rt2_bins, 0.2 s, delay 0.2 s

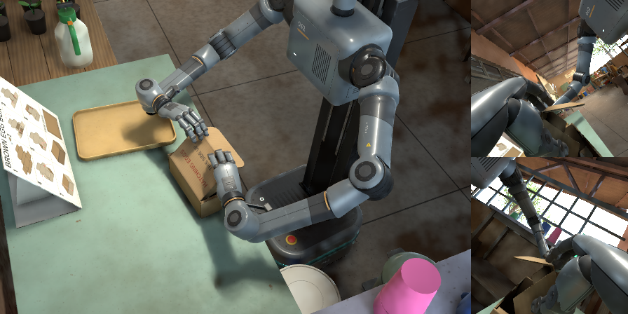R 499 -36 927, -22 72 -65, -13 64 76, 63, tips 17 6 124, 27 86 124, 6 85 124, -16 80 121. L 488 120 928, -20 -75 -63, 10 63 -77, 65, tips 17 -6 124, 27 -87 125, 6 -88 124, -16 -87 121. Base. Camera 962 914 2080, -35 -54 -76, -87 49 4

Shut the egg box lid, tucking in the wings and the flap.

0 128 128 128 128 128 128 95 128 128 128 128 128 128 128 128 128 128 128 128 128 128 128 128 128 128 90 127 128 128 128 128 128 128 128 128 128 128 128 128 128 128
